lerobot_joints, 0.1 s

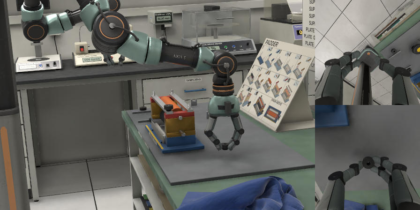R joints 15 26 58 26 -76 -5, 466 -465 869, 0 0 -100, 99 -16 0, 15, tips 0 -16 144, 12 19 147, -12 13 145. L joints -6 27 115 28 -107 138, 381 333 1017, 0 0 -100, 59 -81 0, 32, tips 0 25 146, 12 -24 147, -12 -24 147. Torso joints 924. Base. Camera -188 -1747 1332, 33 92 -23, 94 -35 -5
{"right_j1.pos": 15.2, "right_j2.pos": 26.4, "right_j3.pos": 58.4, "right_j4.pos": 26.2, "right_j5.pos": -76.5, "right_j6.pos": -4.9, "right_grip.pos": 12, "right_thumb_x.pos": 0.0, "right_thumb_y.pos": -16.1, "right_thumb_z.pos": 144.4, "right_index_x.pos": 11.5, "right_index_y.pos": 18.6, "right_index_z.pos": 146.7, "right_middle_x.pos": -11.5, "right_middle_y.pos": 12.9, "right_middle_z.pos": 145.2, "left_j1.pos": -5.5, "left_j2.pos": 26.7, "left_j3.pos": 115.3, "left_j4.pos": 27.8, "left_j5.pos": -107.0, "left_j6.pos": 137.5, "left_grip.pos": 26, "left_thumb_x.pos": 0.0, "left_thumb_y.pos": 25.2, "left_thumb_z.pos": 145.9, "left_index_x.pos": 11.5, "left_index_y.pos": -24.5, "left_index_z.pos": 146.8, "left_middle_x.pos": -11.5, "left_middle_y.pos": -24.1, "left_middle_z.pos": 146.6, "t1.pos": 923.6, "forward.pos": 0.0, "left.pos": 0.0, "turn_left.pos": 0.0}

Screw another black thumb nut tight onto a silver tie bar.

{"right_j1.pos": 11.8, "right_j2.pos": 29.7, "right_j3.pos": 71.0, "right_j4.pos": 29.2, "right_j5.pos": -85.2, "right_j6.pos": -3.8, "right_grip.pos": 0, "right_thumb_x.pos": 0.0, "right_thumb_y.pos": 1.9, "right_thumb_z.pos": 136.4, "right_index_x.pos": 11.5, "right_index_y.pos": -0.4, "right_index_z.pos": 138.7, "right_middle_x.pos": -11.5, "right_middle_y.pos": 2.9, "right_middle_z.pos": 141.2, "left_j1.pos": -5.5, "left_j2.pos": 26.7, "left_j3.pos": 115.3, "left_j4.pos": 27.8, "left_j5.pos": -107.0, "left_j6.pos": 137.5, "left_grip.pos": 26, "left_thumb_x.pos": 0.0, "left_thumb_y.pos": 25.2, "left_thumb_z.pos": 145.9, "left_index_x.pos": 11.5, "left_index_y.pos": -25.1, "left_index_z.pos": 146.8, "left_middle_x.pos": -11.5, "left_middle_y.pos": -24.2, "left_middle_z.pos": 146.6, "t1.pos": 923.7, "forward.pos": 0.0, "left.pos": 0.1, "turn_left.pos": 0.0}
